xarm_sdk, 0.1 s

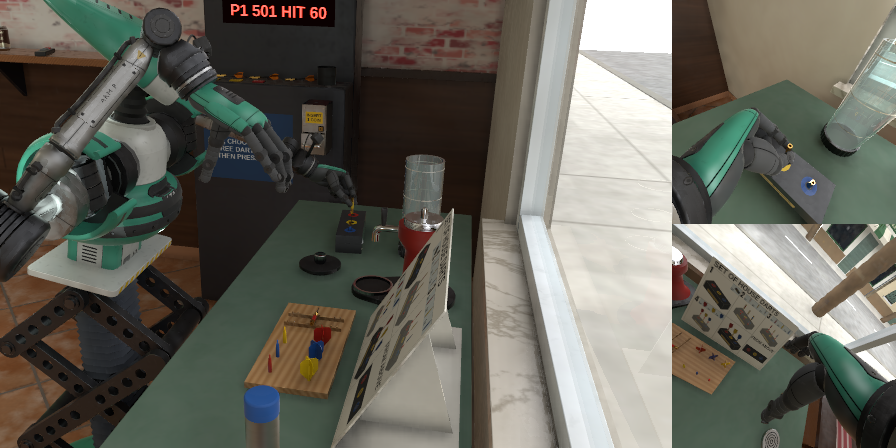R 402 -326 406, 0 0 -100, 100 0 0, 96, tips 15 -12 123, 21 106 124, 4 106 125, -13 107 122, -28 104 102. L 458 455 110, 59 -36 -72, -51 -86 2, 0, tips 16 -37 124, 17 -55 126, 7 -45 64, -10 -42 58, -22 -41 52. Base. Camera 662 -1153 669, -14 92 -36, 99 16 2
right.set_servo_cartesian([402.4, -326.3, 406.2, 179.9, -0.2, 89.9])
right.set_gripper_position(850)
right.move_thumb(15.0, -12.1, 123.1)
right.move_index(21.1, 105.7, 124.2)
right.move_middle(4.0, 106.3, 125.3)
right.move_ring(-12.5, 106.7, 121.6)
right.move_little(-28.1, 104.4, 102.2)
left.set_servo_cartesian([458.4, 455.1, 110.4, 178.7, -43.8, -29.9])
left.set_gripper_position(0)
left.move_thumb(15.6, -36.7, 124.5)
left.move_index(17.0, -54.8, 125.8)
left.move_middle(6.5, -44.8, 64.2)
left.move_ring(-9.6, -41.8, 57.5)
left.move_little(-21.5, -40.9, 52.1)
base.move(0.0, 0.0, 0.0)

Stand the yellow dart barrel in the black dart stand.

right.set_servo_cartesian([402.4, -326.4, 406.1, 179.9, -0.2, 89.9])
right.move_thumb(14.9, -12.0, 123.1)
left.set_servo_cartesian([459.2, 456.2, 97.9, 179.1, -44.1, -30.1])
left.move_thumb(17.1, -44.7, 122.2)
left.move_index(17.4, -47.1, 122.6)
left.move_middle(6.5, -44.7, 64.6)
left.move_ring(-9.7, -41.9, 57.4)
left.move_little(-21.1, -40.7, 52.5)
base.move(0.1, 0.0, 0.0)
